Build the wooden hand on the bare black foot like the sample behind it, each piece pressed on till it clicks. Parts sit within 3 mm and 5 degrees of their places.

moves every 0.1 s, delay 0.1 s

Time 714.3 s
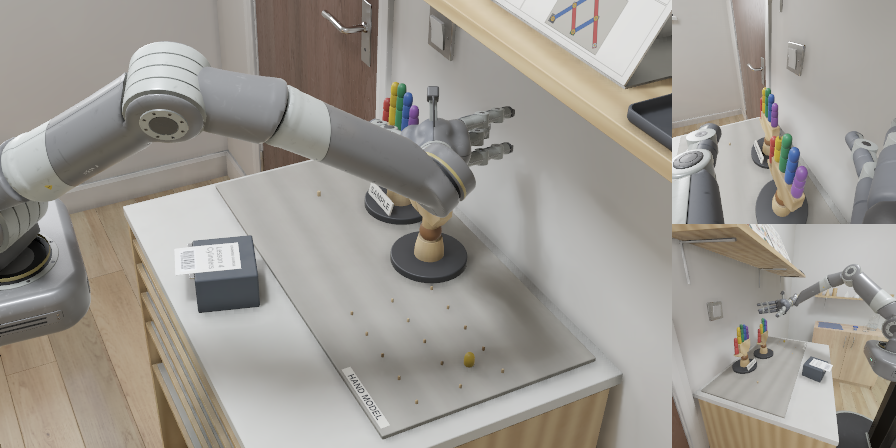C536 R542700596507527596600498493152t500411677i530623658m500587679r470625657e449639514

R507521468489513501500t500510499m500489499
R509527461487516502500t500508500m500489500
R509531457485517503500t500507500m500489500
R508532456484518504500t500506500m500488500
R507532457485519505500t500507500m500488500
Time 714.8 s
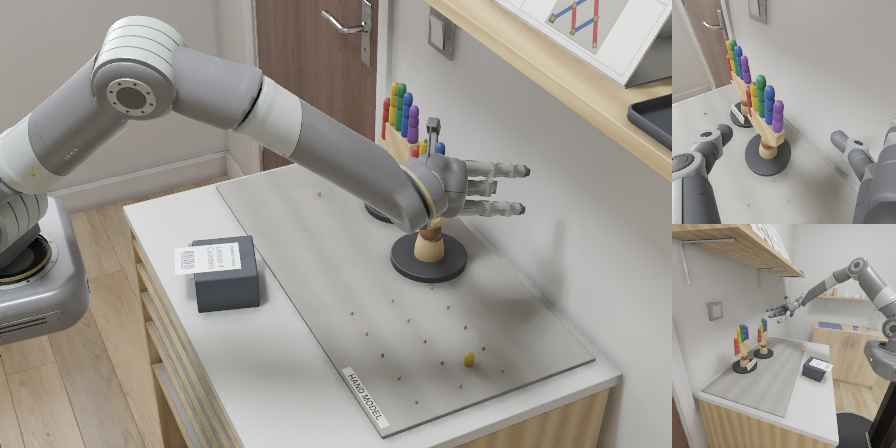C536 R547717573533551579593497463117t500426677i530623658m500566678r470625657e440629515

R506533457485519505500t500507499m500488500
R506535458486517506500t500508499m500488500
R507537460488514506500t500508499m500488500
R508540461491512505500t500509500m500488500
R509541462493509504500t500509500m500488500
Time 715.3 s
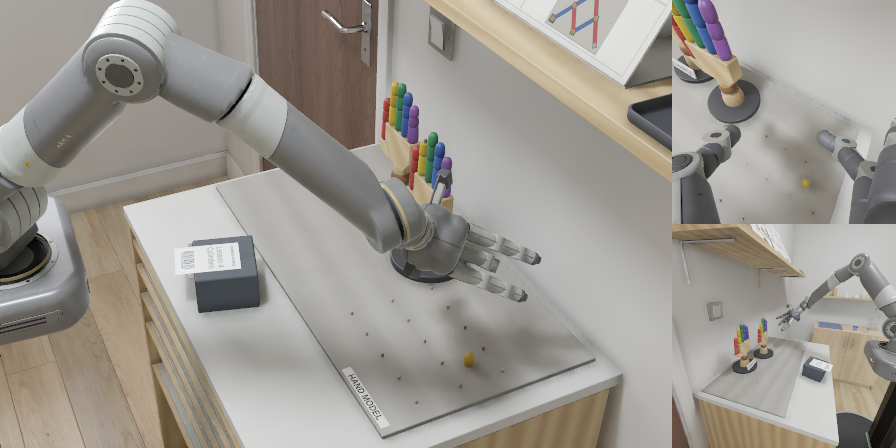C536 R551735551546569556580495440092t500435676i530623658m500550678r470625657e439627519

R509540464494507504500t500510500m500488500
R508538468495506503500t500510500m500488500
R506531477497504502500t500510500m500488500
R504522485498502501500t500511500m500495500
R501512493t500512500m500495500
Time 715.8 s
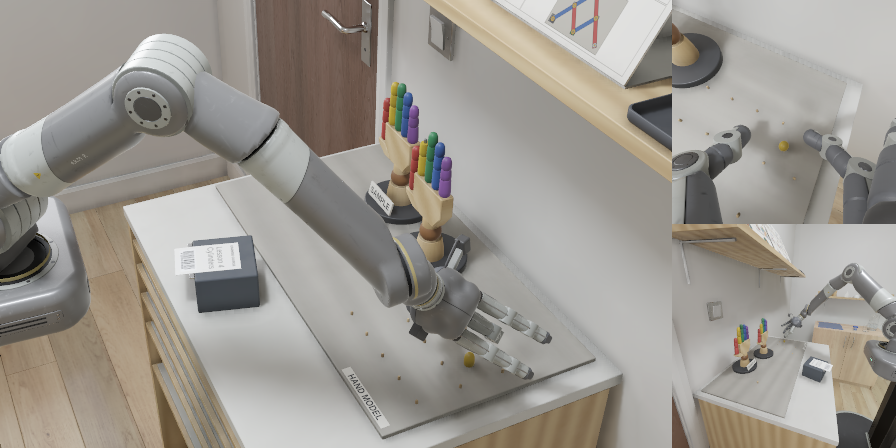C536 R555755534547576545574495432062t500448676i530623658m500533678r470625657e448637515

Rt500512500m500496500
Rt500512500
R500499501t500512500m500498500
Rt500503500m500495499
Rt500511497i500498501m500482494r500496503
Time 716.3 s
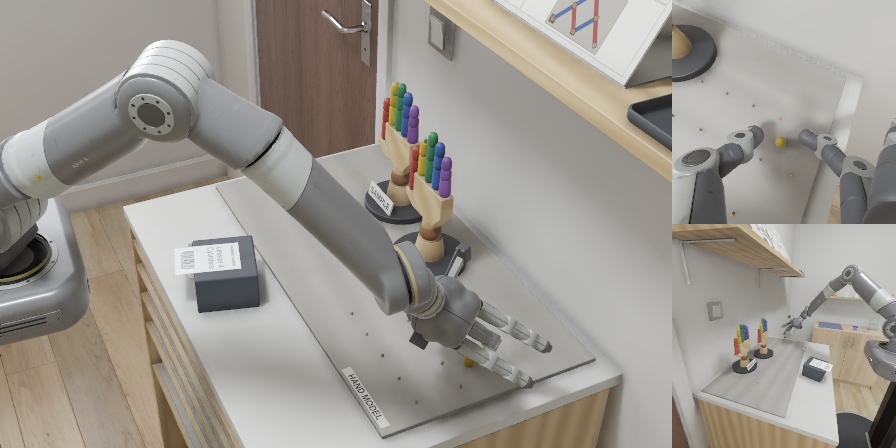C536 R555756533547576544573494432041t500464676i530623658m500528678r470625657e449638514

R500507500t500505500i500501498m500495500r500500499
R501520501m500498501r500501499
R501528501t500503501m500501503
R500527500t500504500m500498501
R500519500t500505500m500496500
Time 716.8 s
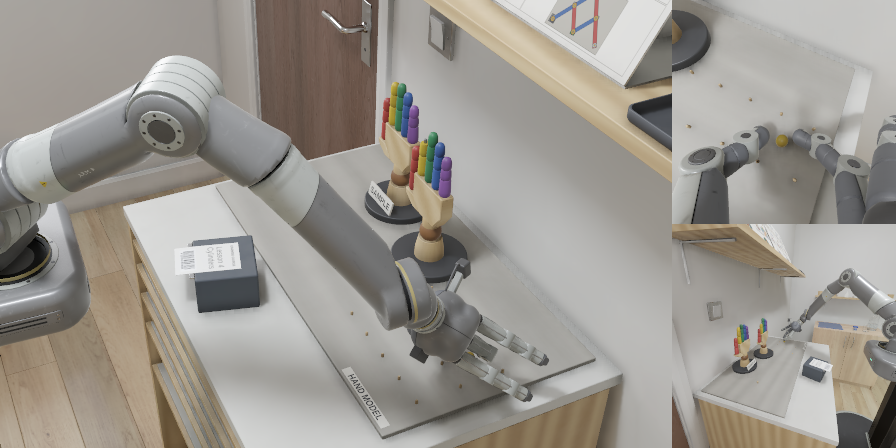C536 R555765534547576545573495432027t500470676i530619662m500520678r470625657e452643513

R500510500500500501500t500505500m500495500
R500504500501499502500t500504500m500495500
R500500499t500504500m500496500
R500499499501499501500t500504500m500495500
Rt500504500m500495500
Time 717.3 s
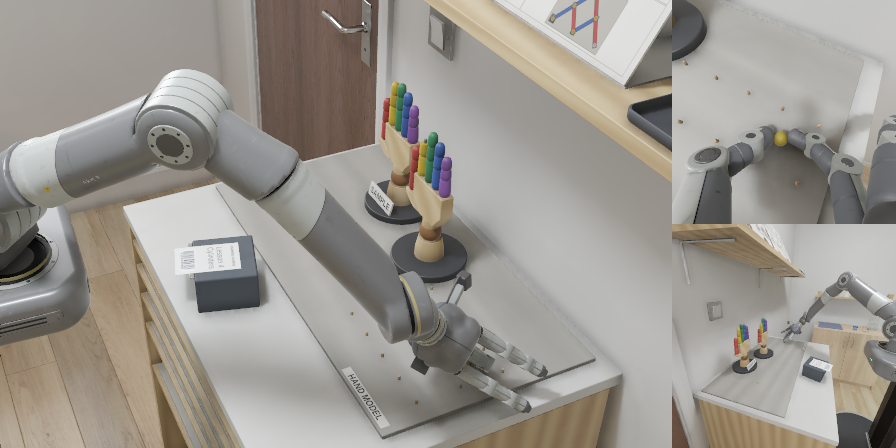C536 R555769533545577546574497433015t500476676i530619662m500515678r470625657e454647511

Rt500507498i500504496m500488495r500498502
Rt500517493i500501499m500473486r500493506
Rt500527487i500497502m500461475r500493506
Ri500495504r500492506
Rt500527487i500495504m500461476r500492506
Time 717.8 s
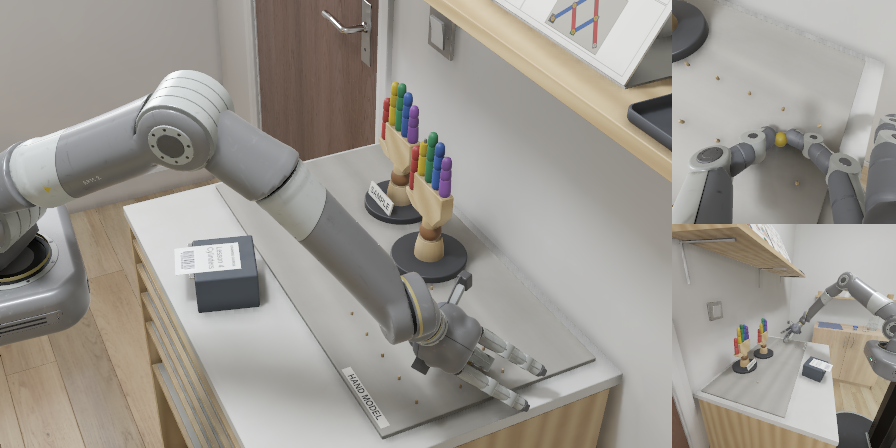C536 R555769534544577546575497433009t500479675i530614666m500512677r470619662e454647512

R499492501i500497502r500492506
R499479502499499499500t500526488i500498502r500492505
R496465510498496498500i500498501r500492505
R491457525499492498500i500498501r500492505
R489453535499491499500r500492505
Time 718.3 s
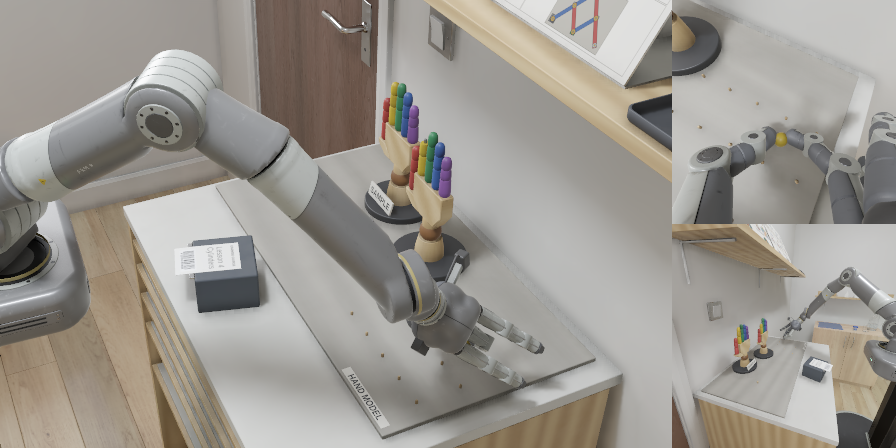C536 R554758537544576547577495437009t500479675i530608670m500512677r470607670e451641514

R489452537500493500500r500492505
R489451537500495501500
R489451536500497501500
R488453538500498500500
R486455540500497500500
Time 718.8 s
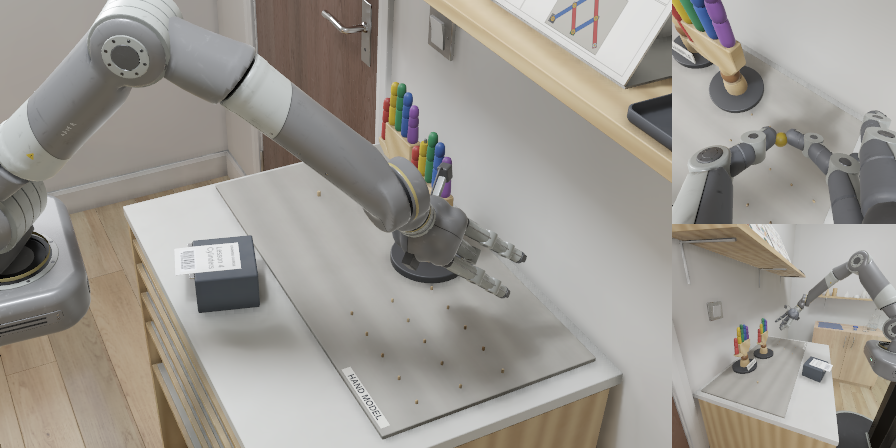C536 R548732557540577551583494444009t500479675i530603674m500512677r470598675e440625526

R484458542500496500500
R482462544501495501500
R480466547501493501500
R479470548500491500500
R481473550500488500500
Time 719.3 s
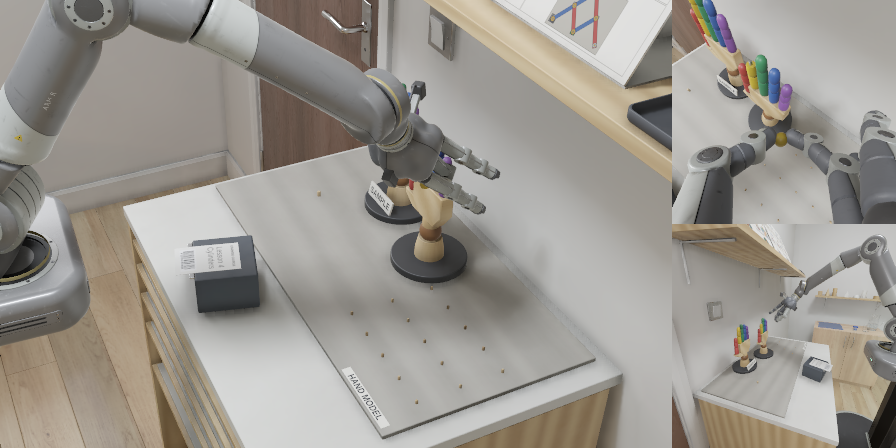C536 R538710582535577554588494452009t500479675i530603674m500512677r470598675e426614537

R483476553500484500500
R494484550500479500500
R508494545500473501500
R519503534501472501500
R524510520501477501500
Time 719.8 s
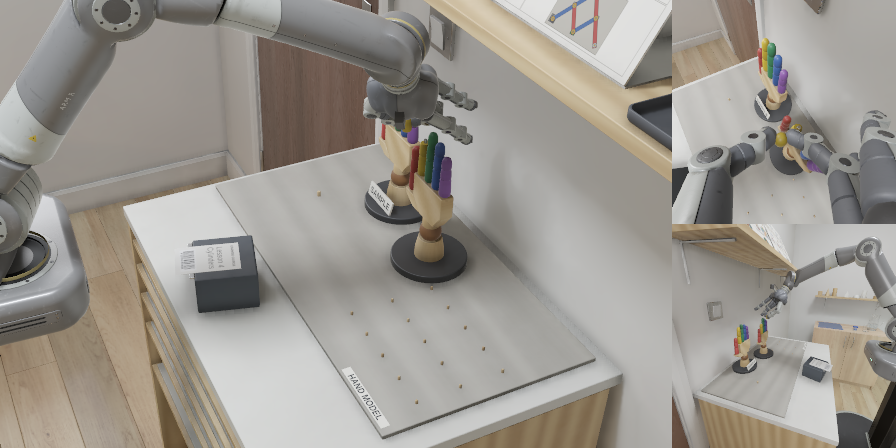C536 R534701608511577563599494490009t500479675i530603674m500512677r470598676e431618543

R519513509501484500500
R512514504501491499500
R506510501501496500500
R502504499
hold
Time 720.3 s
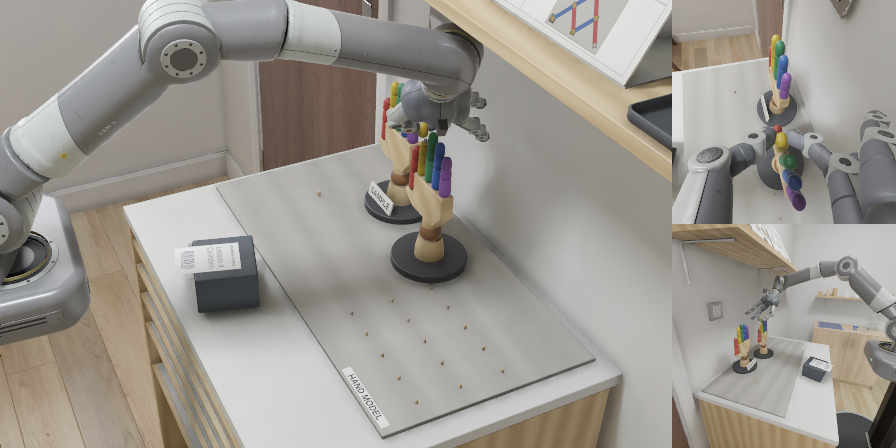C536 R541708612496577564599495512009t500479675i530603674m500512677r470598676e450634544

hold
hold
R502501500
R503502499
R502504499
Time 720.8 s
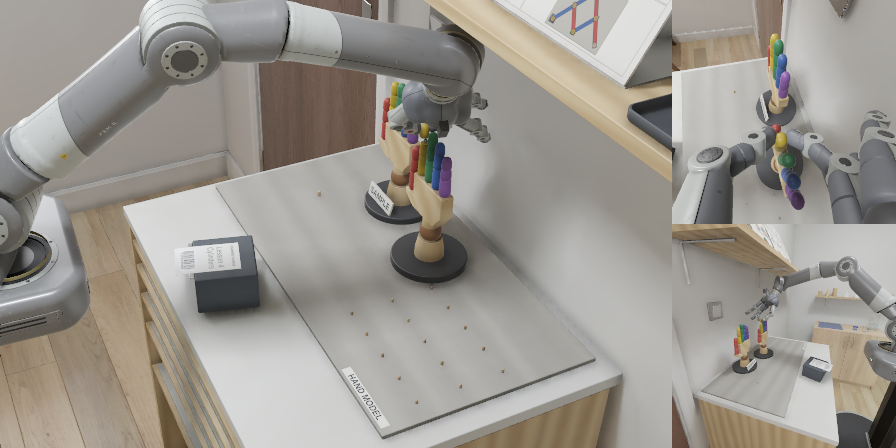C536 R542708612497576564599495511009t500479675i530603674m500512677r470598676e450634544

R501505499
R500508500
R500511500
R500510500
hold
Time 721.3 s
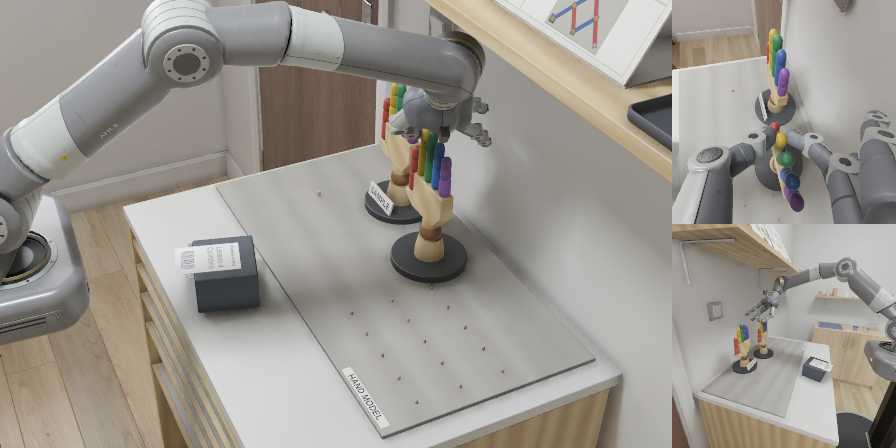C536 R542710612497576565599494511009t500479675i530603674m500512677r470598676e451635544

hold
R500510499
R500512499499500500500
hold
hold
R501509500
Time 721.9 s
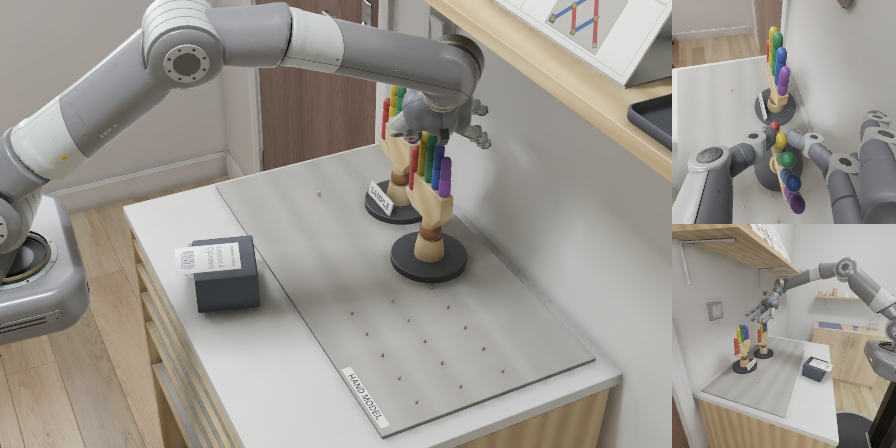C536 R542711612497576565599494511009t500480675i530603674m500512677r470598676e451635544

hold
hold
R500504500t500519492i500504497m500469484
R500501500500500500500t500507498i500502499m500489496
R500500500t500499500i500501500m500501500
R499498500t500498500m500502500
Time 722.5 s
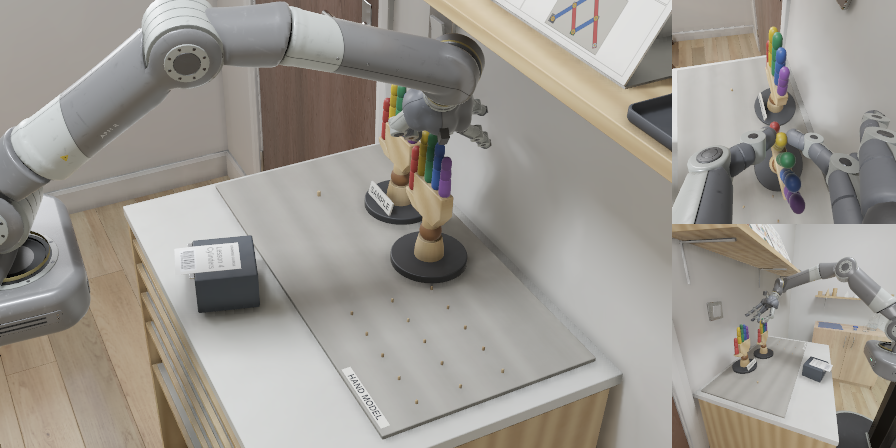C536 R542711612497576565599494511011t500479675i530602674m500513678r470598676e451635544

R499489501t500497500m500502500
R496479501500501500500t500496499i500499500m500503499
R482477499500506500500t500487500i500511493m500516500r500513492
R468482497500511500500i500514491m500517500r500519487
R464489486500513500500t500492501i500513491r500519487
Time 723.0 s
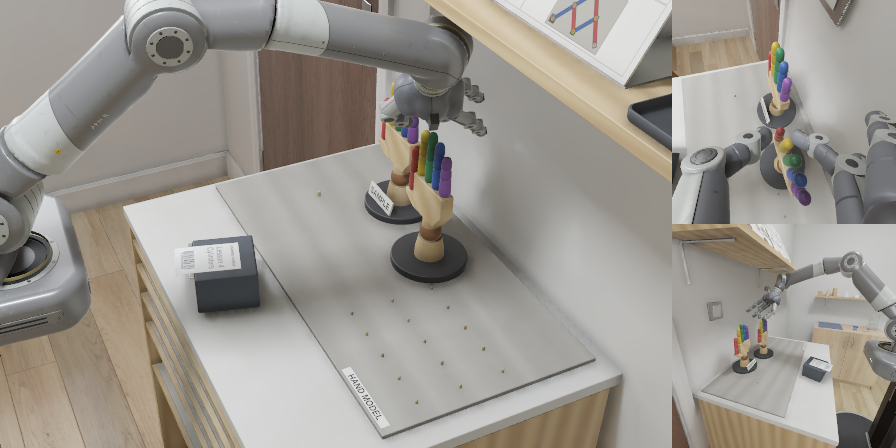C536 R537703612501576565600494505028t500471675i530607671m500522678r470604672e445629544

R469498469500511500500i500508494r500515489
R480504454500506501500i500508493r500510493
R492505448500499501500i500508493r500506495
R501505448500492501500
R506504450500486501500r500502498
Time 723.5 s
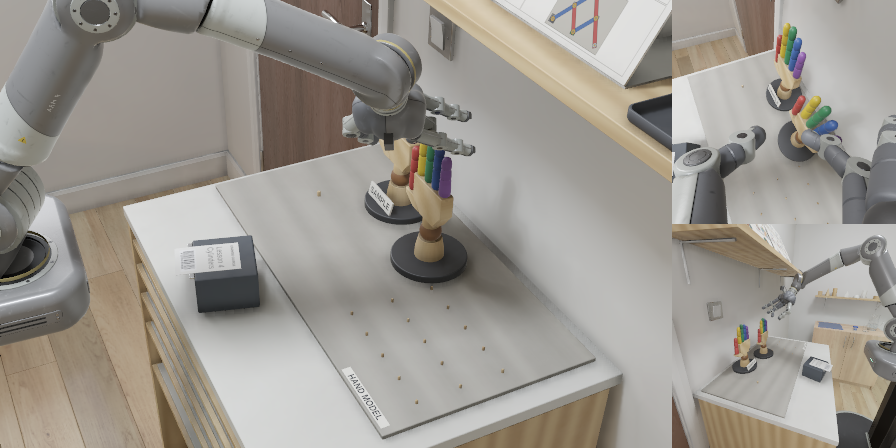C536 R525703591509576564600493494043t500466676i530619662m500532678r470622659e427615537

R508503458500486501500r500504496
R509502469499490501500i500505496
R507501482499494500500
R503500493500498500500i500505496r500503497
Ri500502498
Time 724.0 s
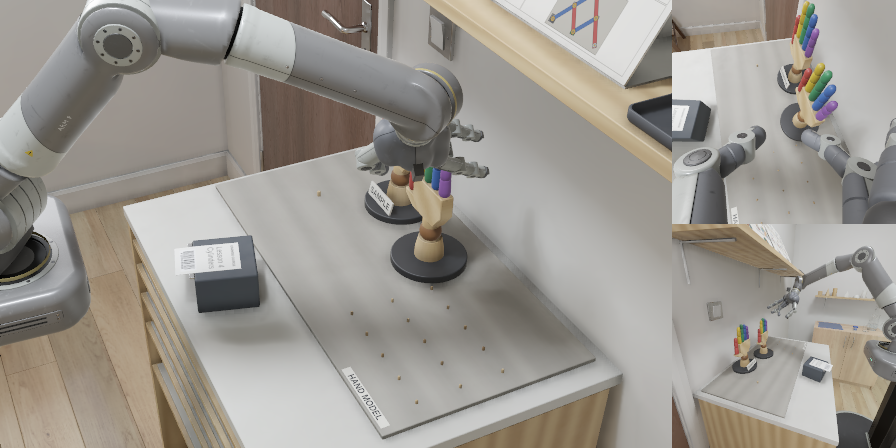C536 R529704574497576565599494511043t500466676i530624658m500532678r470621660e436622528

hold
Rr500503497
Ri500502498
Ri500503497
Rr500503497
hold
Rr500503497
Rr500503497
Rr500503497
Rr500503497
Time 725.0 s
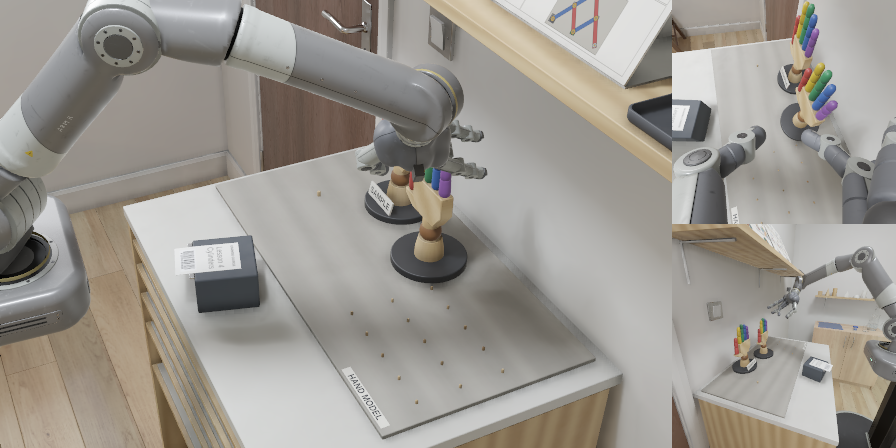C536 R529703574497576565599494511043t500466676i530622659m500532678r470617663e436622528

Rr500503497
Rr500504496
hold
Rr500506495
hold
hold
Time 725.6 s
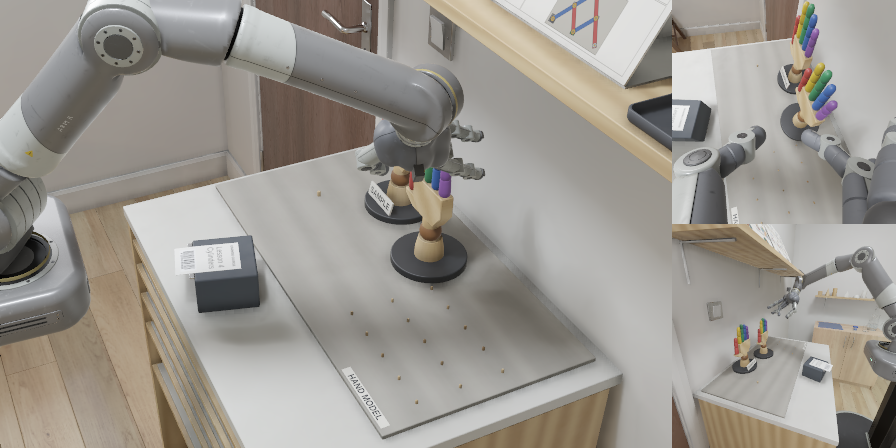C536 R529703574497576565599494511043t500466676i530622659m500532678r470616665e436622528

Rr500505496
Rr500505496
Rr500505496
Rr500505496
hold
hold
hold
Rr500502498
hold
hold
hold
Rr500503497
done
